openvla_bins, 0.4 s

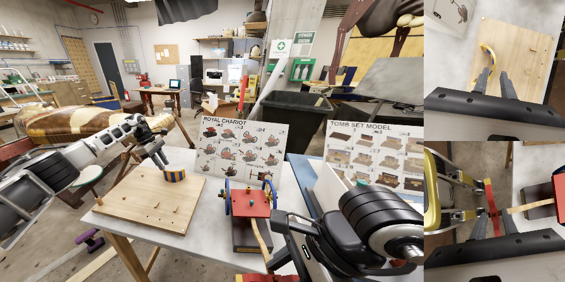R 124 261 266, -38 80 46, 3 -49 87, 32. L -210 104 616, 40 84 36, -22 47 -85, 26. Base. Camera 489, 0 -87 -49

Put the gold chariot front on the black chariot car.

128 128 128 128 128 128 75 137 148 136 128 128 128 61 128 128 128
